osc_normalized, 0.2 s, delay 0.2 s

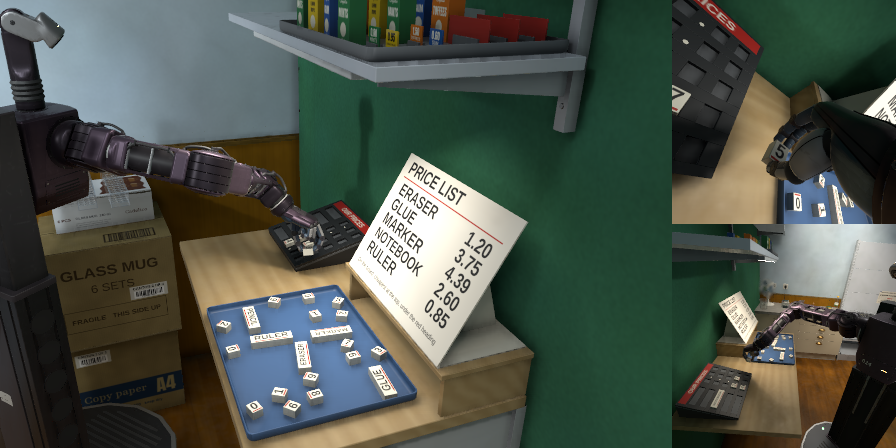R 381 -534 93, -7 -14 -99, 48 -87 9, 21, tips 12 22 105, 20 56 106, 5 56 105, -8 35 47, -18 35 43. Base. Camera -780 -1254 758, 80 44 -40, 49 -87 1

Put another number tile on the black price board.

[0.099, 0.039, -0.067, -0.005, -0.001, 0.104, 0.84, 0.000, 0.000, 0.000, 0.000, 0.000, 0.000, 0.000, 0.000, 0.000, 0.000, 0.000, 0.000, 0.000, 0.000, 0.000, 0.000, 0.000, 0.000]
